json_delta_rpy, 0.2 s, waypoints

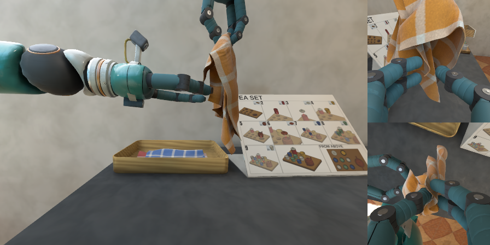R 465 -79 1148, 0 0 -100, 35 -94 0, 0, tips 0 -4 145, 12 10 148, -12 13 146. L 425 -31 1038, 14 -98 -11, -99 -14 0, 16, tips 0 17 145, 12 -16 147, -12 -16 146. Base. Head 0 6. Camera 192 0 1003, 99 0 -10, 0 -100 0

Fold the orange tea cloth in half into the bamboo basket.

{"right": {"position": {"x": -0.1, "y": 0.5, "z": -0.3}, "thumb": {"thumb_x": 0.0, "thumb_y": 11.5, "thumb_z": -5.7}, "index": {"index_x": 0.0, "index_y": -11.6, "index_z": -5.0}, "middle": {"middle_x": 0.0, "middle_y": -7.0, "middle_z": -3.0}}, "left": {"position": {"x": 2.0, "y": -18.0, "z": -2.0}, "rotation": {"roll": 0.3, "pitch": 0.0, "yaw": 0.2}, "thumb": {"thumb_x": 0.0, "thumb_y": 0.3, "thumb_z": 0.1}, "index": {"index_x": 0.0, "index_y": 0.0, "index_z": 0.1}, "middle": {"middle_x": 0.0, "middle_y": -0.1, "middle_z": 0.0}}, "base": {"forward": 0.0, "left": -0.5, "turn_left": 0.0}}
